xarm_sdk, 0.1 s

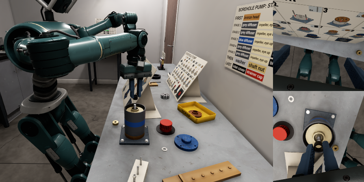R 432 -244 202, -1 -1 -100, -93 -38 1, 18. L 404 102 281, 0 0 -100, 0 -100 0, 110. Base. Camera 425 -850 457, 2 93 -37, 100 -1 1
right.set_servo_cartesian([432.5, -243.7, 202.3, 179.5, -0.3, -67.9])
right.set_gripper_position(140)
left.set_servo_cartesian([404.1, 101.6, 280.5, 180.0, -0.1, 0.1])
left.set_gripper_position(850)
base.move(0.0, 0.0, 0.0)

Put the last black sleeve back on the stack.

right.set_servo_cartesian([431.4, -240.8, 190.3, 179.5, 0.0, -67.7])
right.set_gripper_position(103)
left.set_servo_cartesian([404.4, 101.3, 280.4, 180.0, -0.1, 0.1])
base.move(0.1, -0.1, 0.0)
